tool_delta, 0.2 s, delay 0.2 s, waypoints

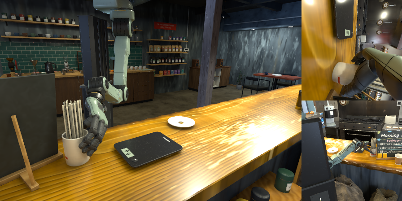R -236 311 538, -51 62 -60, 76 0 -65, 102, tips 20 -3 149, 27 119 150, 5 117 150, -16 119 146. Camera 373, 0 28 96, 100 -2 0

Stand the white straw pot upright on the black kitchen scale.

R499500501500500500497t500502499i500494499m500498500r500497500
